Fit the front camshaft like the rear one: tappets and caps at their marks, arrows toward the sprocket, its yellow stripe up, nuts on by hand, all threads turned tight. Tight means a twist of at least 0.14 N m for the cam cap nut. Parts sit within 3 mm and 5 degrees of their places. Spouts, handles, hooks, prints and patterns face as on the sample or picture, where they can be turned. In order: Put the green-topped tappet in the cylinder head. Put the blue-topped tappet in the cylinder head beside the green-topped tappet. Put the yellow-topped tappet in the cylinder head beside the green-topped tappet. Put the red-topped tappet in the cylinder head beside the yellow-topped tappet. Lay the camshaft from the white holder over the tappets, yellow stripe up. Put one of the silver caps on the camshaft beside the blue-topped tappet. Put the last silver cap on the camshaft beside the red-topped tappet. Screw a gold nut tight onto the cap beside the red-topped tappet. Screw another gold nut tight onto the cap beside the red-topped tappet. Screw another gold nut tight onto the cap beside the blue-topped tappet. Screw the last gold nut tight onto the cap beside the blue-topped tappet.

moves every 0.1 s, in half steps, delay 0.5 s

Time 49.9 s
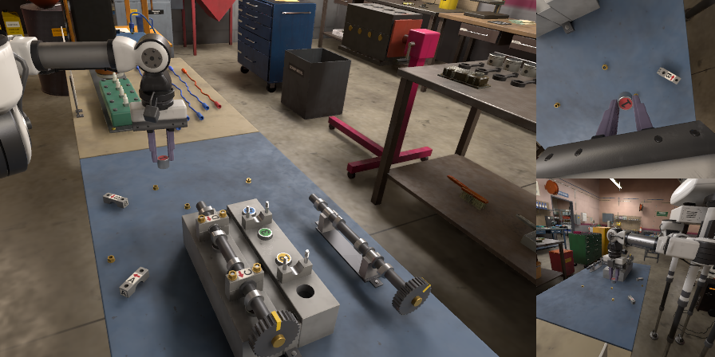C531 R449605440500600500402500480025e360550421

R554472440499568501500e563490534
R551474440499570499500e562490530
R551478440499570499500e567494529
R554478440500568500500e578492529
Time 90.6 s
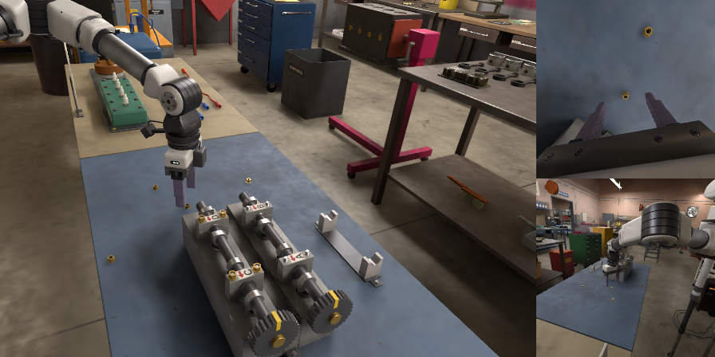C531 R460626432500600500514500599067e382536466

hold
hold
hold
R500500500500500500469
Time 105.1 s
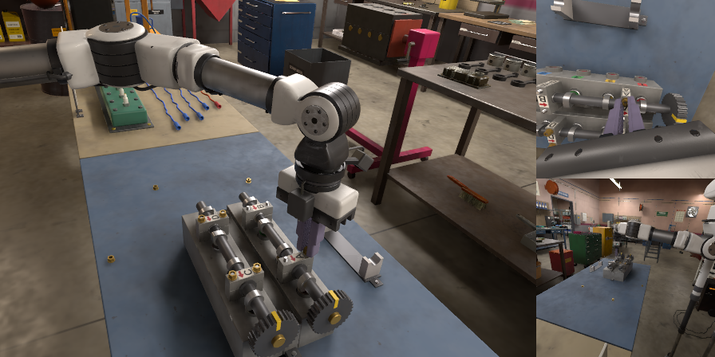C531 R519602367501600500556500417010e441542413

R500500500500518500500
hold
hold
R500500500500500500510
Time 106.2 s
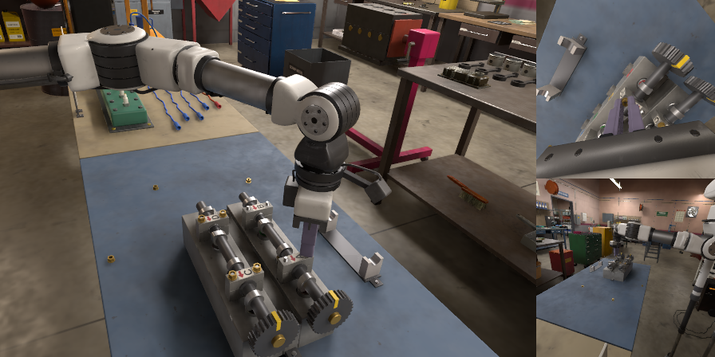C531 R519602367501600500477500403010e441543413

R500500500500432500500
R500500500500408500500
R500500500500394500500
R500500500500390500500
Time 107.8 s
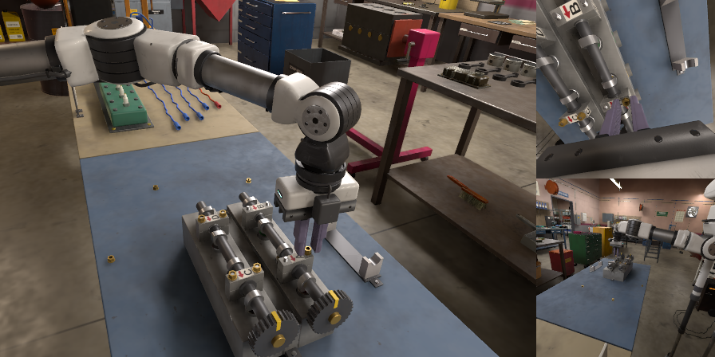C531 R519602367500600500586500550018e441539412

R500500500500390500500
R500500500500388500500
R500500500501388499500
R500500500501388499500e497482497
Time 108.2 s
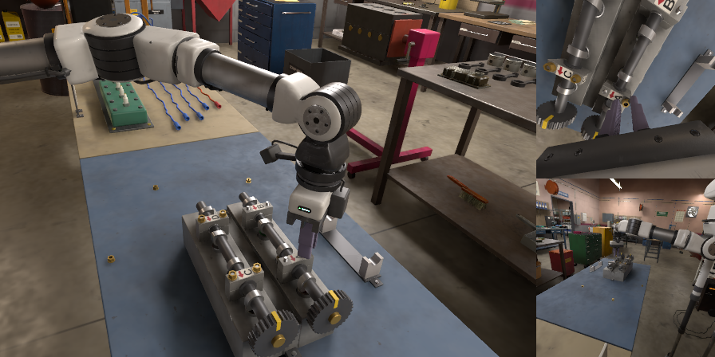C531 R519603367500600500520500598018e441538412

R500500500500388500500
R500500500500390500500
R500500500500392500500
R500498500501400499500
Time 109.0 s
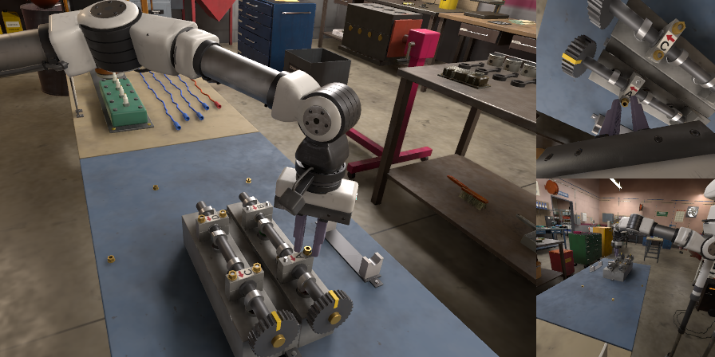C531 R519603367500600500401500511018e441533411

hold
R500500500500500500483
hold
hold
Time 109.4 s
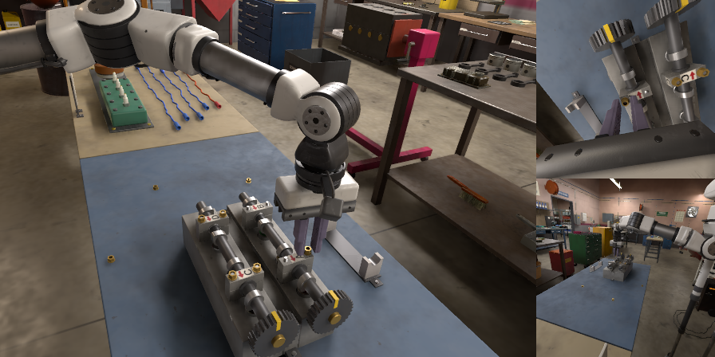C531 R519602367500600500404500470018e440532411

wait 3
R499500499500520500500
R499500499500554500500
R499500499500582500500
R499500499499600501500
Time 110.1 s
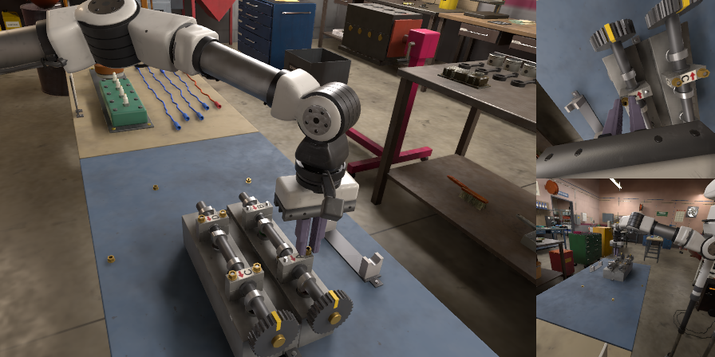C531 R520602367500600500404500470010e440532411

R499500499499610501500
R497500500500614500500
R497500500499612501500
R497500500500612503500
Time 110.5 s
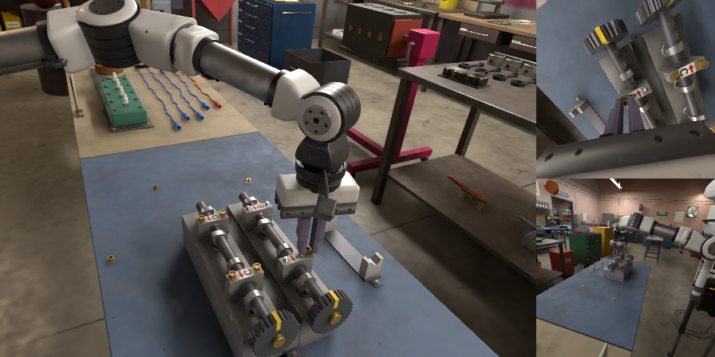C531 R520602367500600500400500496010e440533411

R497500500500612503500
R497500500500612503500
R496500501500614503500
R496500501500614503500
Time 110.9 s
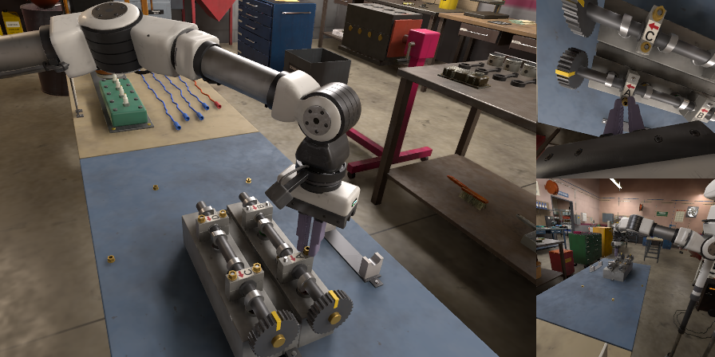C531 R520602367500600500428500570010e441535412

R496500501500612503500
R496500501500612503500
R496500501501612501500
R497500503501612501500
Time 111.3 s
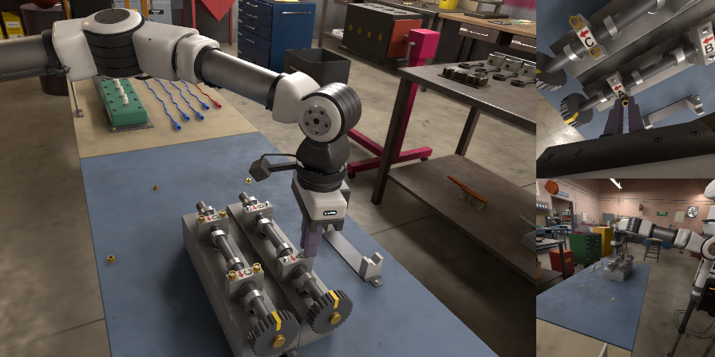C531 R520603367500600500503500600010e441537412

R497500503501612501500
R497500503501612501500
R497500503501612501500
R498500504501614501500
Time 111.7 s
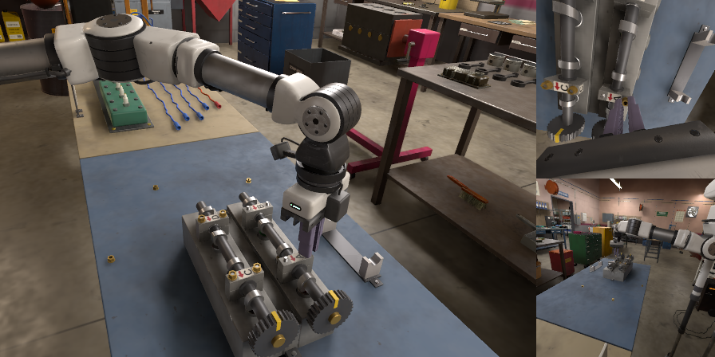C531 R520603367501600500577500564010e441539413

R500500503501614501500
R500500503501612501500
R500500503501612501500
R500500503501612501500
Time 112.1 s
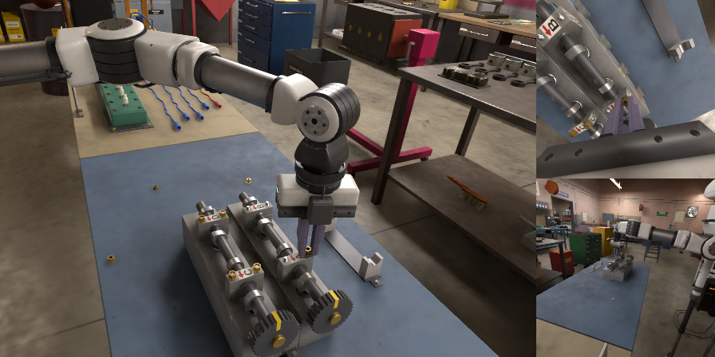C531 R520603366501600500599499487010e441541413

R500500503500604500500
R501500501500594500500
R501500501501568499500
R500500500501532499500
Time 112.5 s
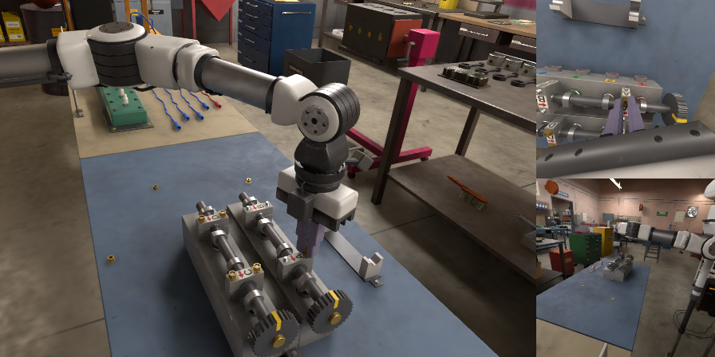C531 R519603367500600499556499417010e441542413

hold
hold
R500500500500500500510
R500500500500500500508
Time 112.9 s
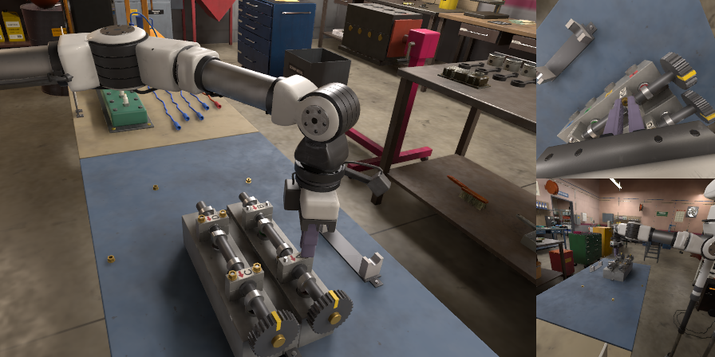C531 R519603367500600499485499401010e441543414

hold
hold
R500500500500494500500
R500500500500466500500
R500500500500432500500
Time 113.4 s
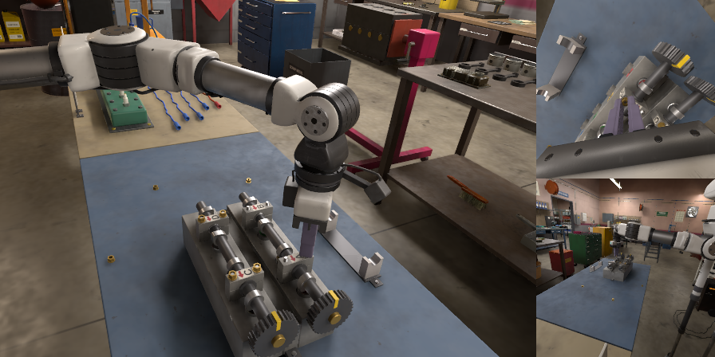C531 R519603367500600499478499403010e441543414

R500500500500406500500
R500500500500394500500
R500500500500390500500
R500500500500388500500
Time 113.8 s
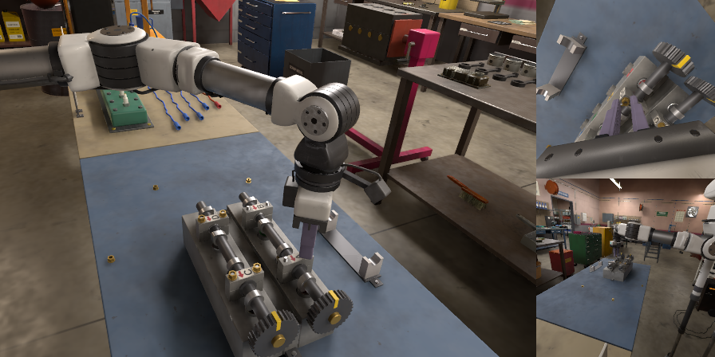C531 R519603367500600500482500402018e441543414

R500500500500388500500
R500500500500390500500
R500500500500390500500
R500500500501388499500
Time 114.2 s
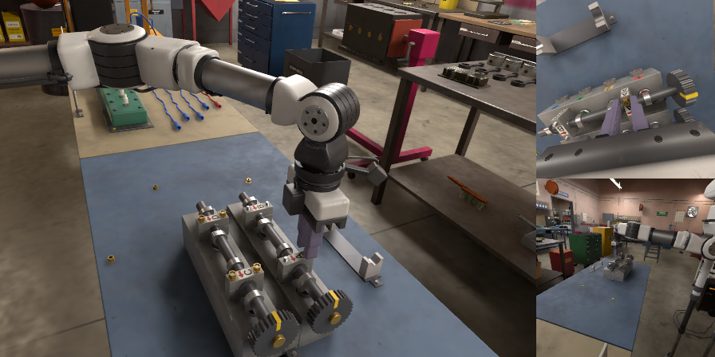C531 R519603367500600500551500414018e441542413

R500498500501388499500
R500500500500388500500
R500500500500388500500
R500500500500388500500
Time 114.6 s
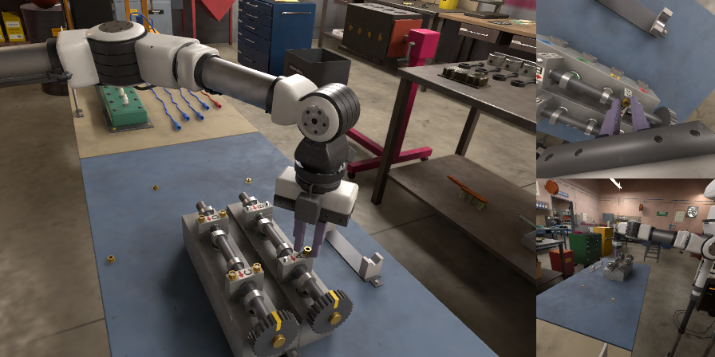C531 R519603367500600500598500480018e441541413

R500500500500390500500
R500500500500390500500
R500500500501388499500
R500500500501388499500
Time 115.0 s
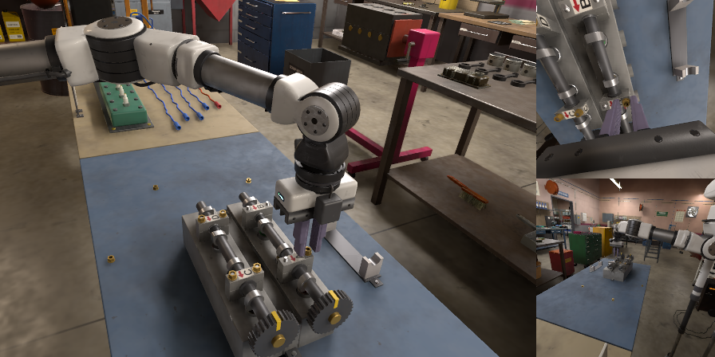C531 R519603367500600500580500559018e441539413

R500500500500388500500
R500500500500388500500
R500500500500388500500
R500500500501390499500
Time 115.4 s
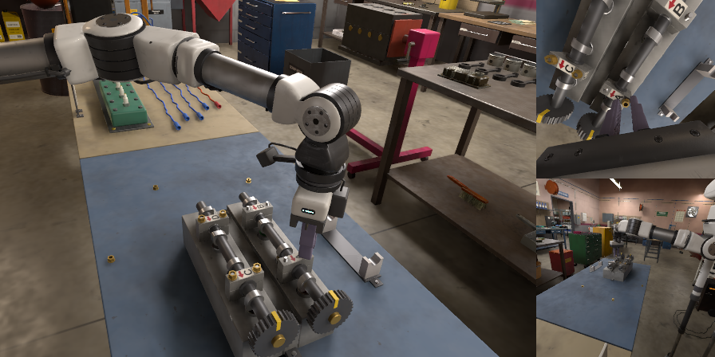C531 R519603367500600500510500599018e441538412

R500500500501390499500
R500500500500390500500e497480494
R500500500500398500500
R500498500500416500500
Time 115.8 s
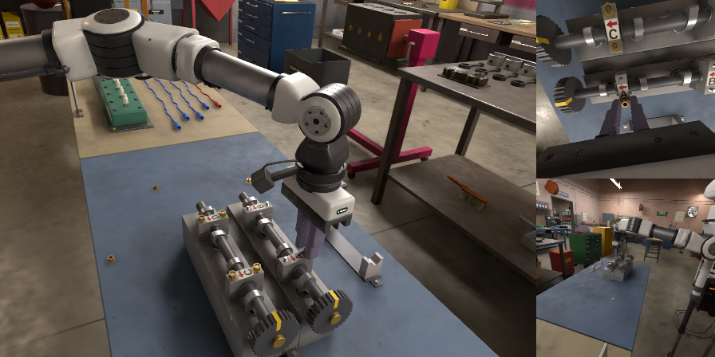C531 R519603367500600500433500574018e441536412

R500500500500450500500
hold
hold
R500500500500500500500
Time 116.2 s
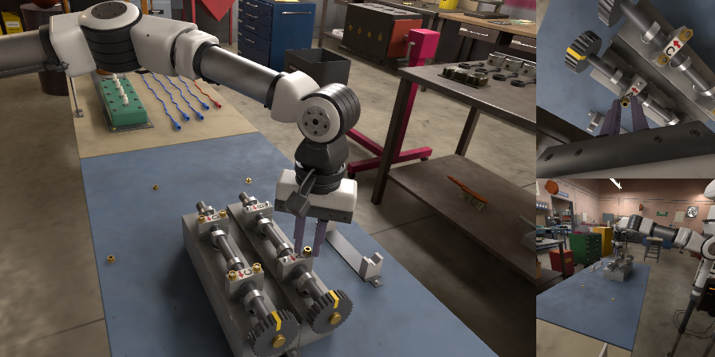C531 R519603367500600500400500501018e440533411

hold
R500500500500500500483
hold
hold
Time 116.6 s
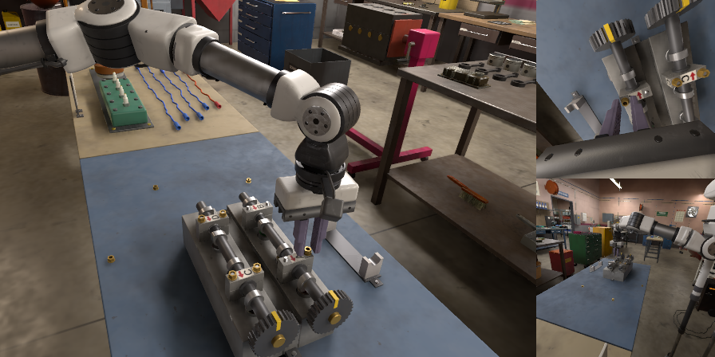C531 R519603367500600500404500470018e440532410

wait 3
R499500499500506500500
R499500499500536500500
R499500499500570500500
R499500499500594500500
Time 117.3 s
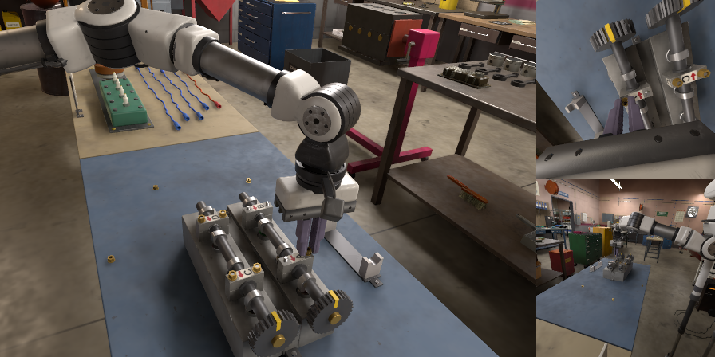C531 R520603367500600500404500471010e440532410

R497500500499606501500
R497500500499612501500
R497500500500612500500
R497500500500612503500
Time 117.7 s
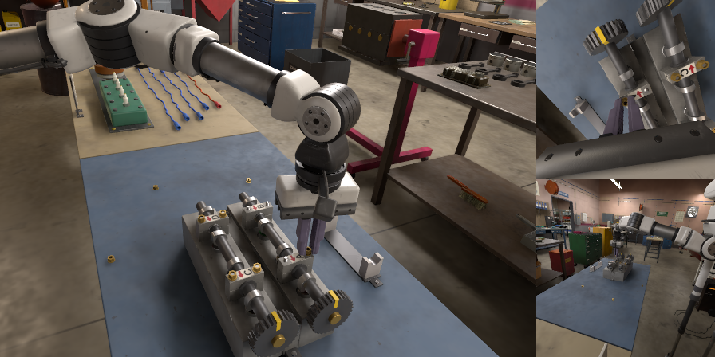C531 R520603367500600500400500496010e440533411

R497500500500614503500
R497500500499614501500
R497500500499612501500
R497500500500612503500
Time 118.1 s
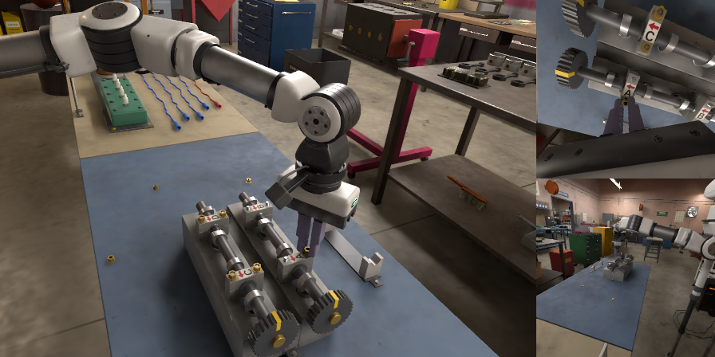C531 R520603367501600500428500570010e441535412

R496500501500612503500
R496500501500612503500
R497500503500612503500
R497500503500614503500
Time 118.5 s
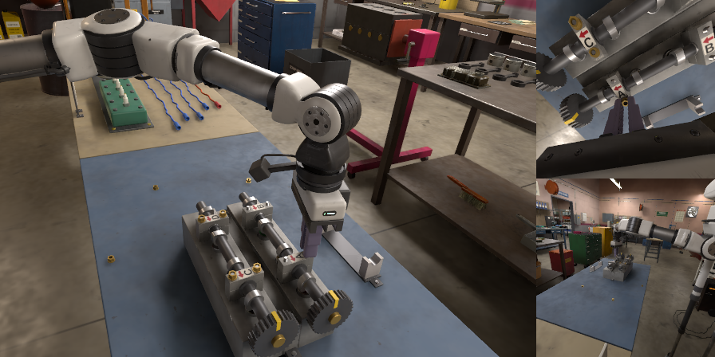C531 R520603367500600500504500600010e441537412

R497500503501614501500
R497500503501612501500
R499500501501612501500
R499500501501612501500
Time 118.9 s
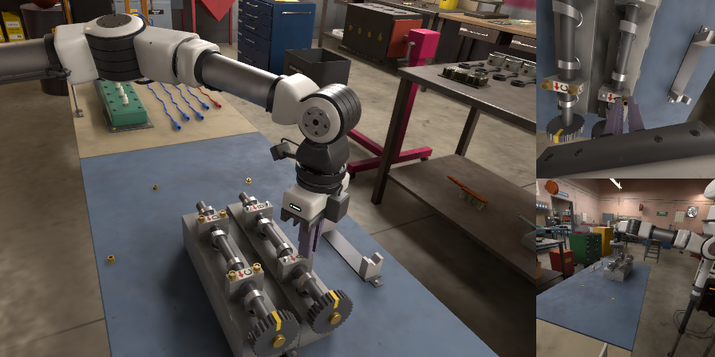C531 R520603367500600500576500565010e441539412

R499500501501612501500
R500500503501612501500
R500500503501612501500
R500500503501612501500
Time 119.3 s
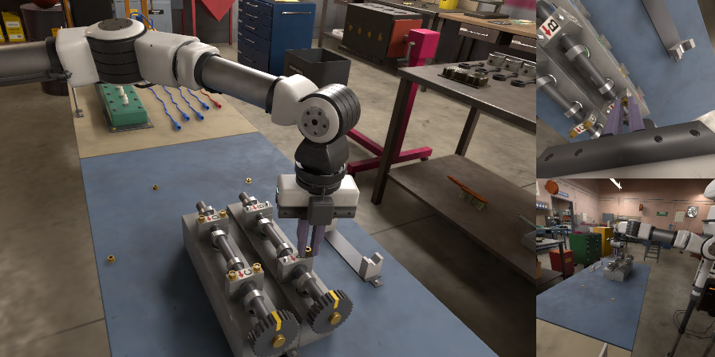C531 R520603367501600500599499486010e441541413

R499500501501610501500
R500500500501600501500
R500500500501584501500
R500500500500550500500
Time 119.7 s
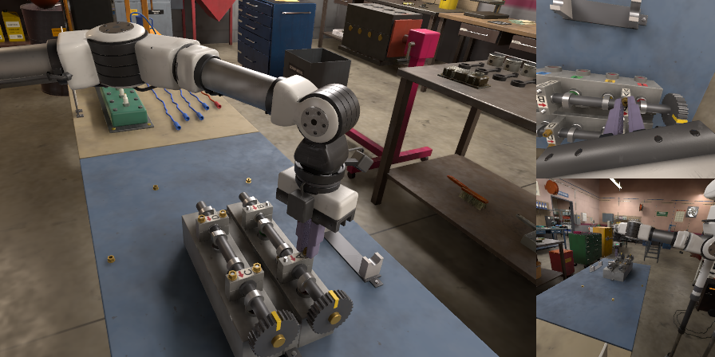C531 R519603367501600500556499417010e441542413

R500500500500518500500
hold
hold
R500500500500500500510
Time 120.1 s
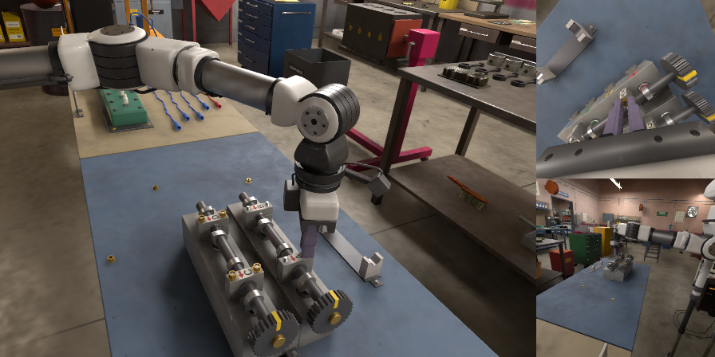C531 R519603367500600500485500401010e441543413

R500500500500500500508
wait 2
R500500500500494500500
R500500500500464500500
R500500500500432500500
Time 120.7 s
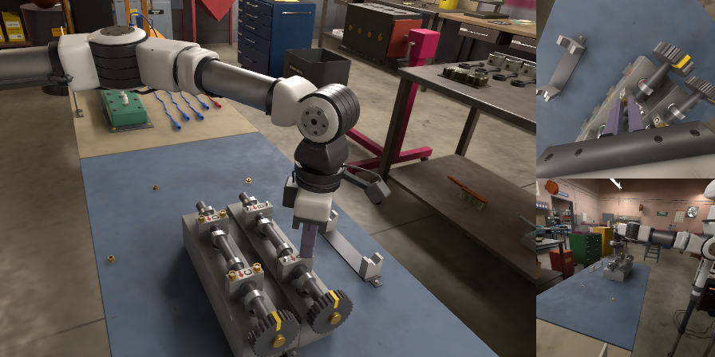C531 R519603367500600500477500403010e441543413

R500500500500408500500
R500500500500394500500
R500500500500388500500
R500500500500388500500
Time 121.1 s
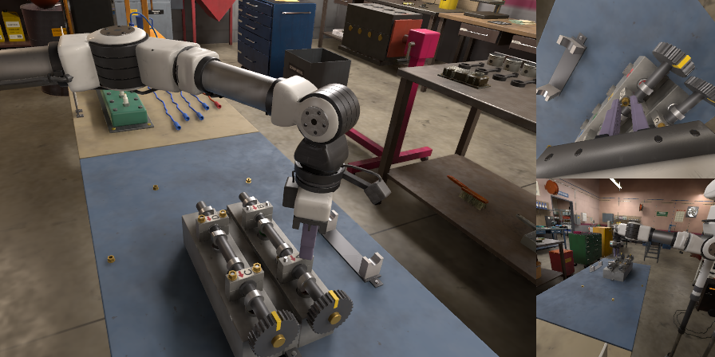C531 R519603367500600500482500402018e441543413

R500500500500390500500
R500500500500390500500
R500500500501388499500
R500498500501388499500
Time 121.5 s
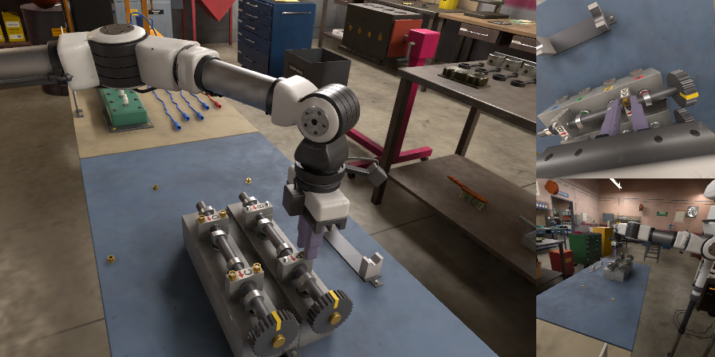C531 R519603367500600500551500414018e441542413

R500498500500388500500
R500500500500388500500
R500502500500388500500
R500500500500390500500
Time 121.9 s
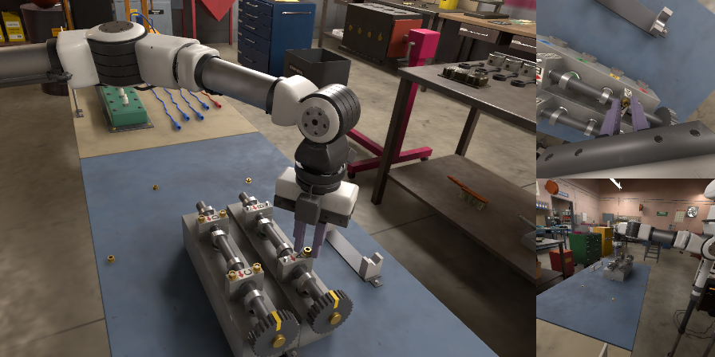C531 R519603367500600500598500480018e441541413

R500500500501390499500
R500500500501388499500
R500500500500388500500
R501500501500388500500
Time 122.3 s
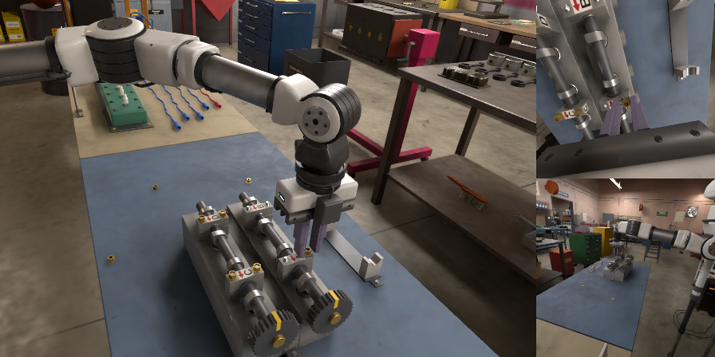C531 R519603367500600500580500559018e441539412

R500500500501388499500
R500500500501388499500
R499500501500390500500
R500500500500390500500
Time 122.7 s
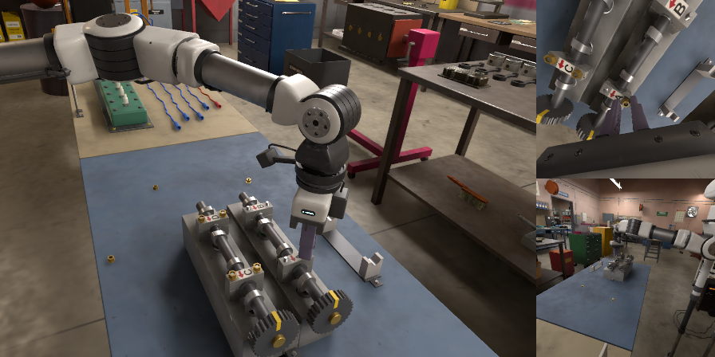C531 R519603367500600500510500599018e441538412

R500500500501388499500
R500500500501390499500
R500500500500400500500
R500500500500416500500
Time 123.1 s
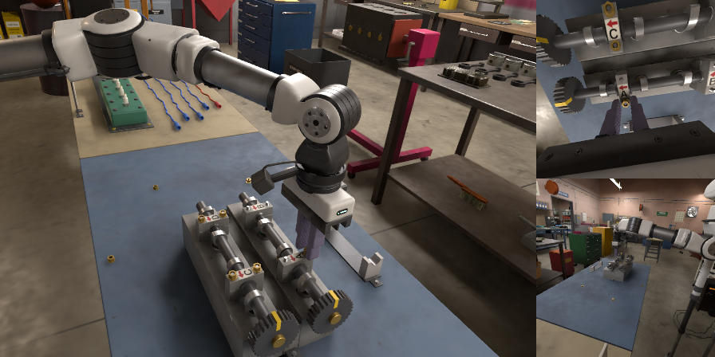C531 R519603367500600500433500574018e441536412

R500498500500450500500
R500500500500482500500
hold
hold
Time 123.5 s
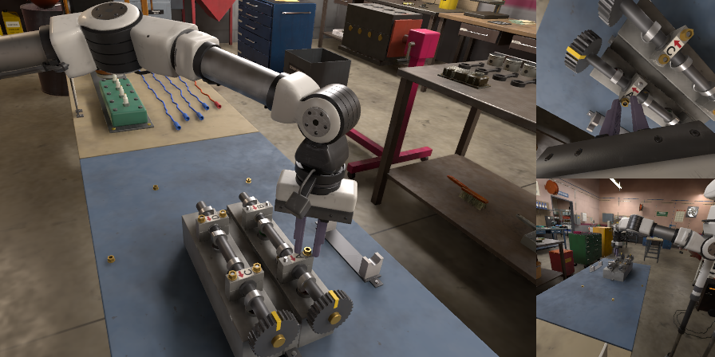C531 R519603367500600500400500502018e441534411

R500500500500500500483
hold
hold
hold
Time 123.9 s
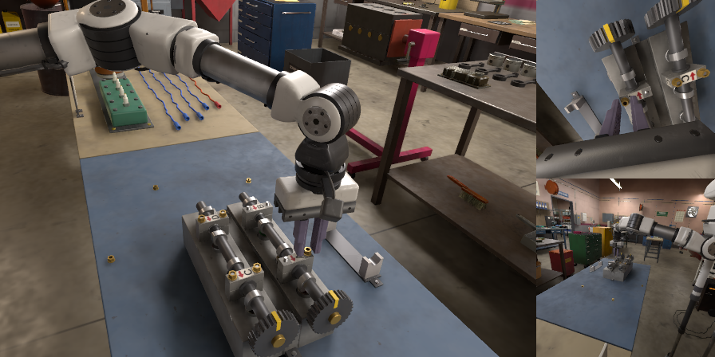C531 R519603367500600500404500471018e441533411

hold
hold
R499500499500506500500
R499500499500536500500
R499500499500570500500
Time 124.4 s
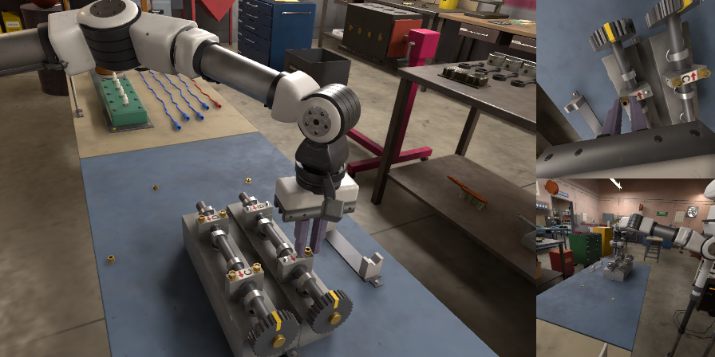C531 R520603367500600500404500470010e441533411

R499500499500594500500
R499500499499606501500
R499500499499612501500
R497500500499614501500
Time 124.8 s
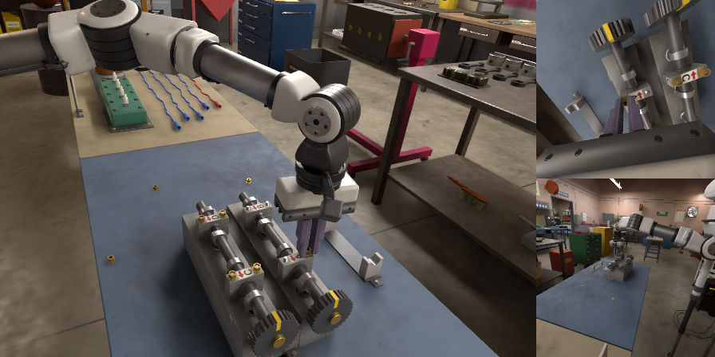C531 R520603367500600500402500481010e441534411

R497500500499612501500
R497500500500612503500
R497500500500612503500
R497500500500614503500
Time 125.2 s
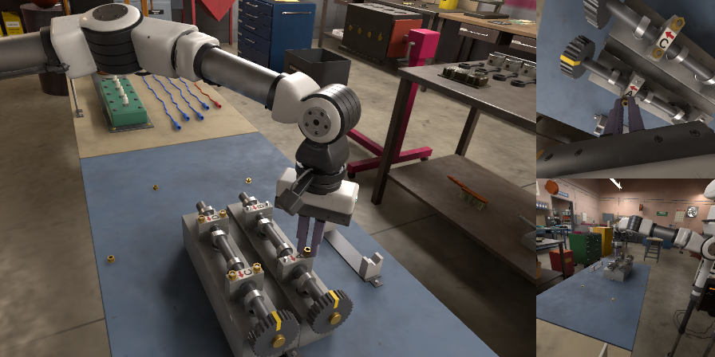C531 R520603367500600500415500553010e441536412

R496500501500614503500
R496500501500612503500
R496500501500612503500
R496500501501612501500
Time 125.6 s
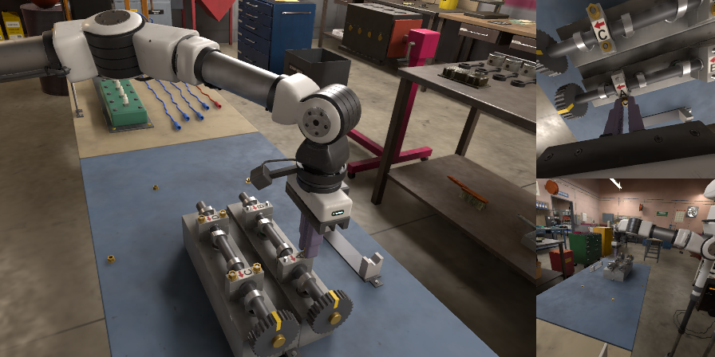C531 R520603367500600500483500598010e441538412

R497500503501612501500
R497500503501614501500
R497500503501614501500
R497500503501612501500
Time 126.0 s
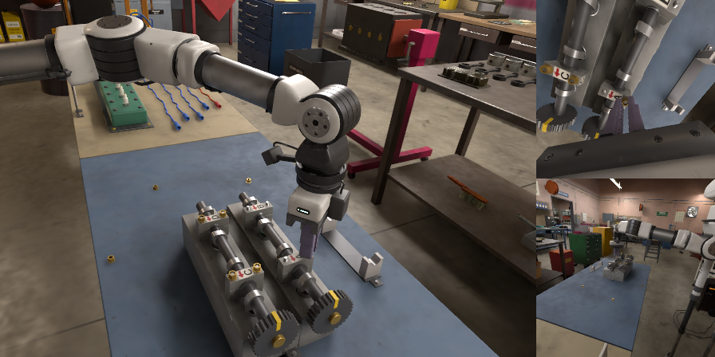C531 R520603367501600500562500579010e441539413

R497500503501612501500
R500500503501612501500
R500500503501612501500
R500500503501612501500
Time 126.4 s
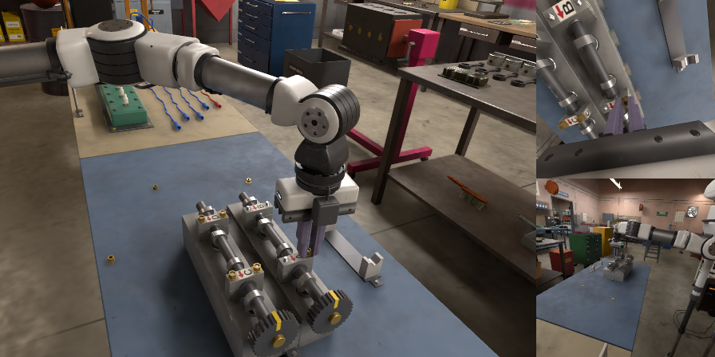C531 R520603366501600499600499507010e441541413

R500500503501612501500
R500500503501610501500
R501500501500600500500
R501500501500586500500
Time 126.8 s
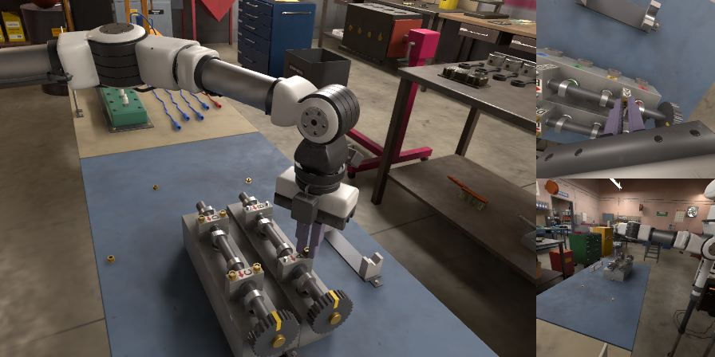C531 R519603367500600499572499431010e441542413

R501500501500552500500
hold
hold
hold
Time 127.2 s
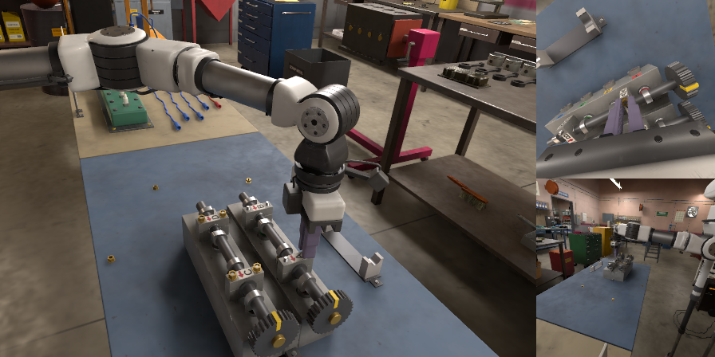C531 R519603367500600499500499400010e441543414

R500500500501500499510
R500500500501500499508
hold
hold
